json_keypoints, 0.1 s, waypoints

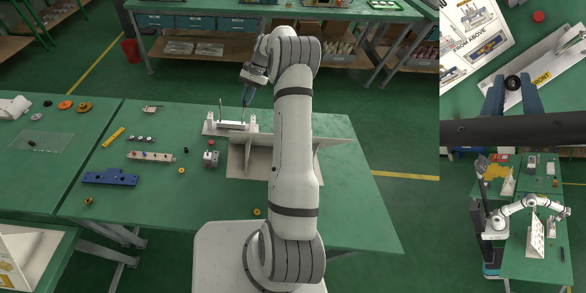R 659 11 202, -36 28 -89, 61 79 0, 19. Base. Head -2 53. Camera -3 147 764, 60 -2 -80, -4 -100 0
{"arm": {"points": [702.1, -22.7, 308.5, 647.1, -3.9, 201.8, 670.8, 26.6, 201.9]}, "base": [0.0, 0.0, 0.000], "head": [-0.036, 0.932]}

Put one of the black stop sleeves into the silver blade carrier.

{"arm": {"points": [702.5, -22.6, 265.4, 653.1, 3.5, 158.7, 665.4, 19.3, 158.8]}, "base": [0.1, 0.0, 0.000], "head": [-0.019, 0.935]}
